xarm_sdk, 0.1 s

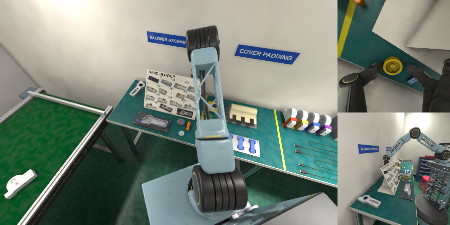R 793 -294 847, 10 5 -99, 12 99 6, 64, tips 0 -44 176, 30 125 157, 0 43 178, -30 124 157. Camera 11 178 1715, 59 -21 -78, -33 -94 0
arm.set_servo_cartesian([793.3, -294.1, 846.7, 176.3, 5.5, 172.6])
arm.set_gripper_position(358)
arm.move_thumb(0.0, -44.3, 175.8)
arm.move_index(30.3, 124.7, 156.9)
arm.move_middle(0.0, 43.1, 177.7)
arm.move_ring(-30.3, 124.4, 157.3)

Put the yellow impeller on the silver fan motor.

arm.set_servo_cartesian([793.3, -294.1, 846.0, 176.2, 5.5, 172.6])
arm.set_gripper_position(304)
arm.move_thumb(0.0, -39.4, 175.8)
arm.move_index(30.3, 124.8, 156.8)
arm.move_middle(0.0, 38.2, 177.7)
arm.move_ring(-30.3, 124.4, 157.4)
